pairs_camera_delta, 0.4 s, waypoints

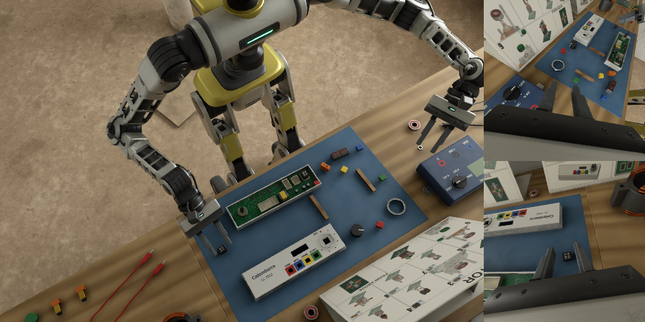R -57 223 1084, 51 82 26, -80 56 -20, 37. L 488 -43 1079, -43 84 33, -77 -53 35, 29. Base. Camera 1958, -9 -46 -89

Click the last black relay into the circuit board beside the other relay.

R: position x=+2 y=+11 z=+23 rotation rx=-0.6 ry=+0.4 rz=+0.9 | L: position x=+0 y=+0 z=+0 | base forward=+0 left=+0 turn_left=+0.0
